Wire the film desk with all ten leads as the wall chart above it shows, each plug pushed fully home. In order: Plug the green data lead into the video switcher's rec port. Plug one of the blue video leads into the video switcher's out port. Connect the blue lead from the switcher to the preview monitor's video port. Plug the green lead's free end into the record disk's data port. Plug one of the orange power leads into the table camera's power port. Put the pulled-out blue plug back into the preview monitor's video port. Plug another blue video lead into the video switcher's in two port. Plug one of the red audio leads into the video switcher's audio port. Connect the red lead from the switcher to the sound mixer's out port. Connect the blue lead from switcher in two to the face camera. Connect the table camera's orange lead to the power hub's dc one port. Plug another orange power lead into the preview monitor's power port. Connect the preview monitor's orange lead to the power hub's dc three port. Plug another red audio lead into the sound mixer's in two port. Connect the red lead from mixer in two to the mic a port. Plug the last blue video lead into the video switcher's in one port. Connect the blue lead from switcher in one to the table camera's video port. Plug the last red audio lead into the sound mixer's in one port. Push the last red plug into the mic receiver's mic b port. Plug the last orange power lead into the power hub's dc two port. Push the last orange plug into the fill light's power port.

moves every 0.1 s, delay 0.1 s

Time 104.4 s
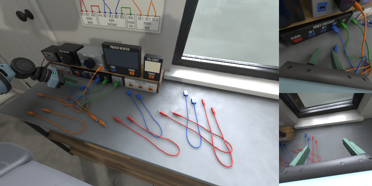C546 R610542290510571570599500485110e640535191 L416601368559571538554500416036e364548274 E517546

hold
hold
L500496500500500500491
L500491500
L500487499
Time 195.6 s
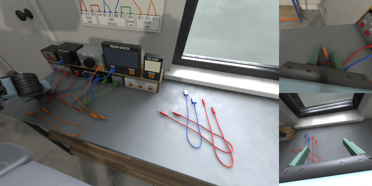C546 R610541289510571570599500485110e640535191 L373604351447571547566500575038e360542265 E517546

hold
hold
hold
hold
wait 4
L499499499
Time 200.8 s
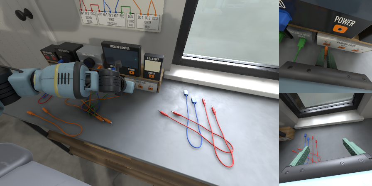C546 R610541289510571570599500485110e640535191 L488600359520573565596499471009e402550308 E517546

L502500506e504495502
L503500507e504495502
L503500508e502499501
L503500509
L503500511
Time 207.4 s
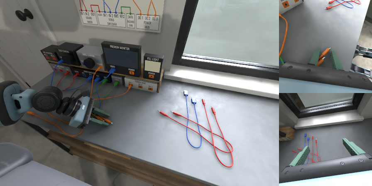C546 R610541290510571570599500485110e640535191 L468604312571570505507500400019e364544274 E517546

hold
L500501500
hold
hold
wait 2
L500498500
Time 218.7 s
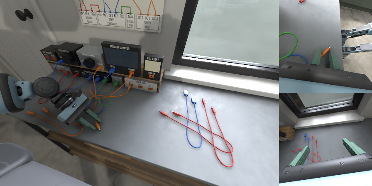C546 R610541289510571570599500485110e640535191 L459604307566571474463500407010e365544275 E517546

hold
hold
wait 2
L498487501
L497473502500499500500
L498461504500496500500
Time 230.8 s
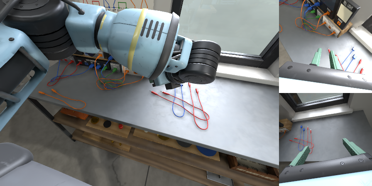C546 R610541289510571570599500485110e640535192 L519574342460570559583501556027e467517307 E517546

L514531518500478499500
L510533517500482499500
L504538515500486500500
L499539512500491500500
L496533509
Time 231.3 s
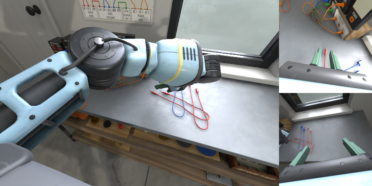C546 R610541289510571570599500485110e640535192 L523590350444570544562500578027e484534301 E517546

L495523505
L497511502
hold
hold
hold
L501501501499499500500
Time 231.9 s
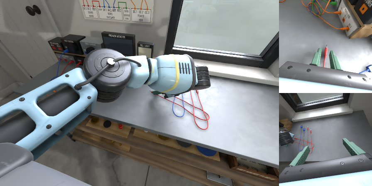C546 R610541289510571570599500485110e640535192 L522598352444570544562500579027e483538302 E517546

L501503501
L502505501
L501506501500500499500
L500506501
L499505501
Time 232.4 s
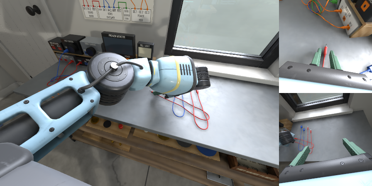C546 R610541289510571570599500485110e640535192 L522600352444571543561500579027e484540301 E517546

L499504501
L499504501
L498505502
L498505502
L497504502
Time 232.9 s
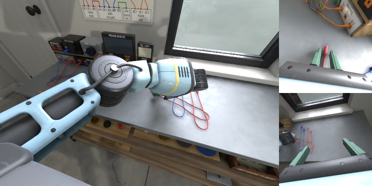C546 R610541289510571570599500485110e640535192 L522603353444571543561500579027e484542301 E517546

L497503502
L497504502
L497504503
L500500500
hold
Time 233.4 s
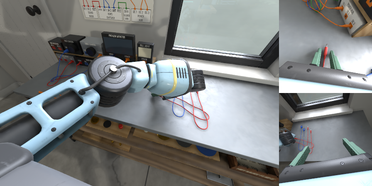C546 R610541289510571570599500485110e640535192 L521604354445571543561500579027e484542302 E517546

hold
hold
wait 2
L501500500500500500473
hold
L500500500
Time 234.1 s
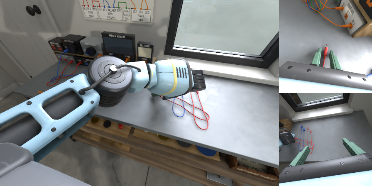C546 R610541289510571570599500485110e640535192 L521604354444571543561500579013e484542301 E517546

hold
L501493499
L503481498
L500468497500501500500
L495459496500504501500
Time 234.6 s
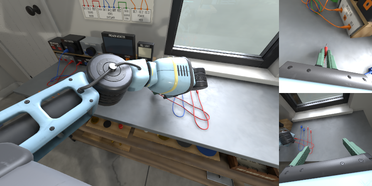C546 R610541289510571570599500485110e640535192 L522596353445571543562500579009e482537302 E517546

L485460496500508501500e470464514
L474471497500512500500e458464518
L466479499500514500500e448469517
L459485499500517500500e442474515
L454489499500519500500e436477511
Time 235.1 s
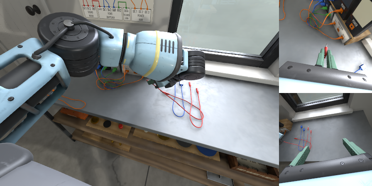C546 R610541289510571570599500485110e640535191 L507581351457571556579499562009e458520311 E517546

L451492499499520501500e431481506
L450491499499521501500e428482499
L451487496500521500500e426484492
L453481492500521500500e423492486
L460473489499521500500e423505482
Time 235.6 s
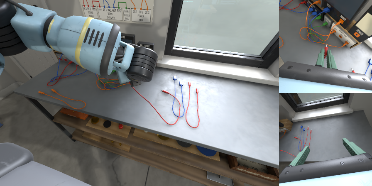C546 R610541289510571570599500485110e640535191 L481574349481571568596500527009e418511309 E517546

L465467486500520501500e428513478
L470461484500519501500e439516475
L475457483500517500500e447517474
L476456483500517500500e454513471
L477457482500517500500e461515472
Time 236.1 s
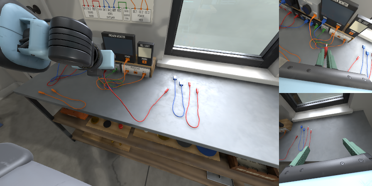C546 R610541289510571570599500485110e640535191 L465552341506571571600500491009e385519295 E517546

L477456482500517500500e465515472
L477457482499516501500e471511474
L477456481499517501500e475510475
L477457481500517500500e482510479
L479460483500515500500
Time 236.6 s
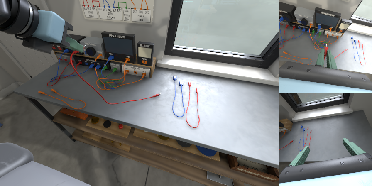C546 R610541289510571570599500485110e640535192 L454531331526571566593501463009e370525281 E517546

L482465485499513500500
L486471488499511500500
L489478491499509500500
L493487495500505500500
hold
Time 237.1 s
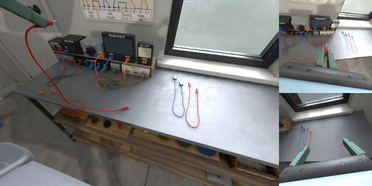C546 R610541289510571570599500485110e640535192 L445515324540571559583500444009e367525276 E517546

hold
hold
hold
hold
hold
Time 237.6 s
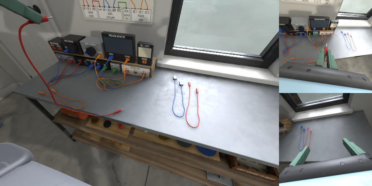C546 R610541289510571570599500485110e640535192 L445514324540571559583500444009e367525276 E517546

hold
hold
hold
hold
hold
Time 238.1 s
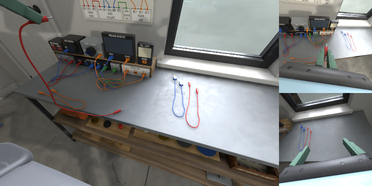C546 R610541289510571570599500485110e640535192 L445515324540571559583500444009e367525276 E517546

hold
B501501500
B503505500
B506512500
B509519500
L498501501 B513526500
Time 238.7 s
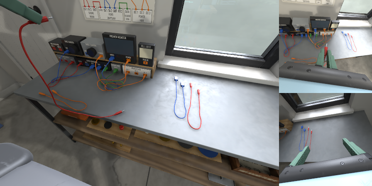C546 R610541290510571570599500485110e640535192 L445514324540571559583501444009e366525276 E517546

B515530500
B516532500
B517533500
B517533500
B515531501
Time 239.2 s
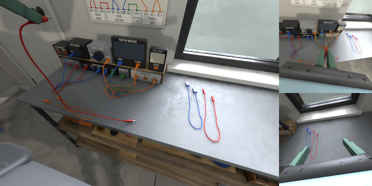C546 R610541289510571570599500485110e642535190 L445515324540571559583500444009e368525275 E517546

B513527501
B511521500
B508515500
B504508500
hold
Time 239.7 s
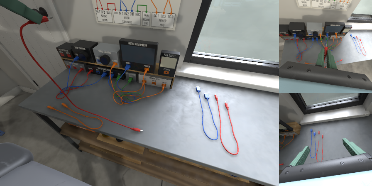C546 R610541289510571570599500485110e640535191 L445515324540571559583500444009e367525276 E517546

hold
hold
hold
hold
hold
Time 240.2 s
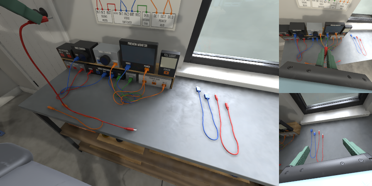C546 R610541289510571570599500485110e640535191 L445515324540571559583500444009e367525276 E517546

hold
hold
hold
hold
L492508507500499500500
L482517514500497500500
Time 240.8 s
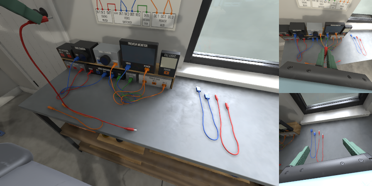C546 R610541289510571570599500485110e640535192 L444516325539571559583500444009e366526275 E517546

L474525520500496500500
L470529523500496500500
L466532526500495500500
L465533528500495500500
L464533528499495500500
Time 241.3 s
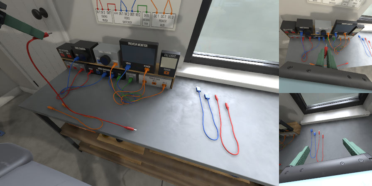C546 R610541289510571570599500485110e640535192 L429530336535571561587500450009e359535263 E517546

L464534528499494500500
L465534528500494500500
L465534528500495501500
L466534528500495501500
L467535529500495500500
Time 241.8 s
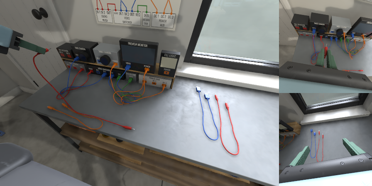C546 R610541289510571570599500485110e640535192 L410549352529572563591500459009e356538256 E517546

L471536531500495500500
L475538533500495500500
L480539534500496500500
L484539535500497500500
L489540536500497500500
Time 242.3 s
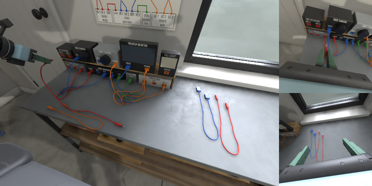C546 R610541289510571570599500485110e640535192 L395571371523572565594500467009e359539262 E517546

L492541537500497500500
L496542537e515505532
L500540535501498500500e517505532
L503534531
L505529525
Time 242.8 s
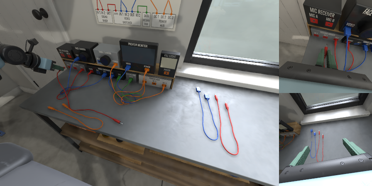C546 R610541289510571570599500485110e640535192 L392592388521572566595500470009e367542278 E517546

L506522519
L506515513
L504508506
L502502502
hold
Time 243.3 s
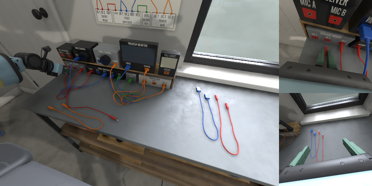C546 R610541289510571570599500485110e640535192 L394600395520572566595500470009e371545284 E517546

hold
L500499501
L500498503499500499500
L501498505
L501499505
L501500505
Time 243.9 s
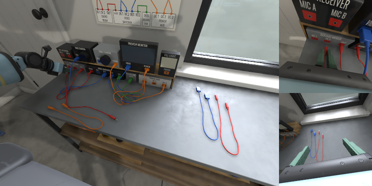C546 R610541289510571570599500485110e640535192 L395600397521572566595499470009e373545286 E517546

L502500505
L502500505
L501500504
L501500505
L502500506
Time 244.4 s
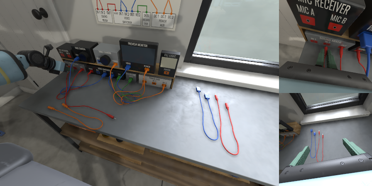C546 R610541289510571570599500485110e640535192 L395600399521572566595499470009e375546288 E517546

L502500506
L502500507
L502500507
L503500508
L503500510
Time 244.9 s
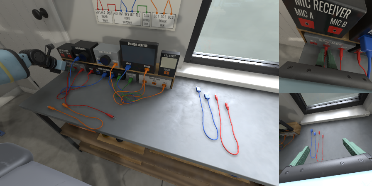C546 R610541290510571570599500485110e640535192 L396600401521573565595499470009e377546291 E517546

L503500511
L503500511
L504500511
L500501501500500500500
L501500501502500500500
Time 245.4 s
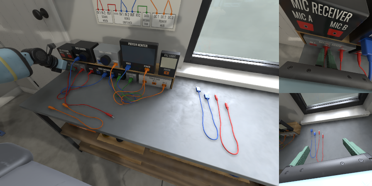C545 R610541290510571570599500485110e640535192 L396600403521574564595499470009e378546292 E517546

hold
hold
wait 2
L500500500500500500500
hold
hold
